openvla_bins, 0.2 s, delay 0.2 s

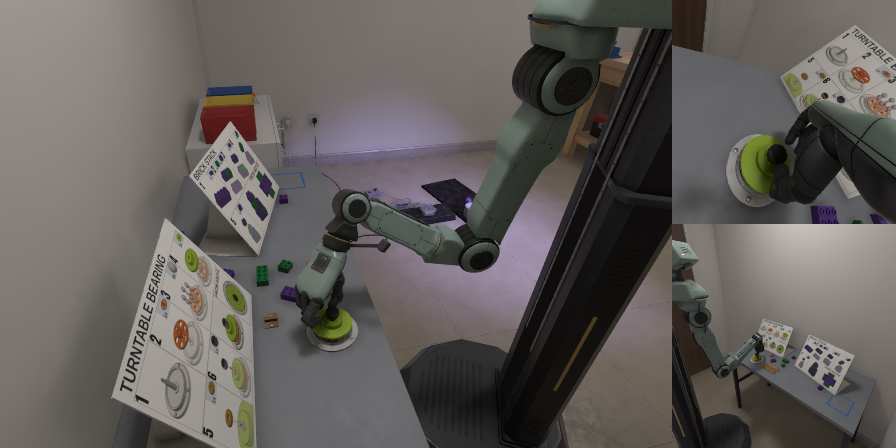R -27 212 874, 0 83 56, -61 44 -66, 21, tips 20 28 129, 23 83 130, 8 52 90, -13 48 80. Base. Camera 716, 0 -83 -56

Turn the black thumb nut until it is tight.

133 130 125 128 122 124 43 128 128 128 128 128 128 128 128 128 128 128 128 128 128 128
